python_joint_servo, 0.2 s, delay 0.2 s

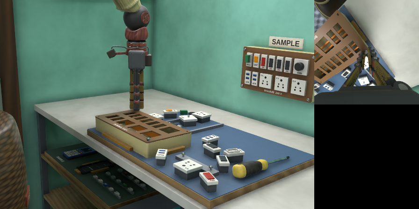R joints -32 18 32 88 0 40 43, 520 315 84, 1 1 -100, 19 98 1, 8. Torso joints 218. Camera 304 -818 380, 24 94 -25, 97 -24 2
arm.servo_j([-0.567, 0.322, 0.566, 1.538, 0.008, 0.697, 0.750])
arm.gripper.move(0.008)
torso.move(0.218)

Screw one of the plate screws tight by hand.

arm.servo_j([-0.562, 0.312, 0.571, 1.552, 0.006, 0.691, 1.747])
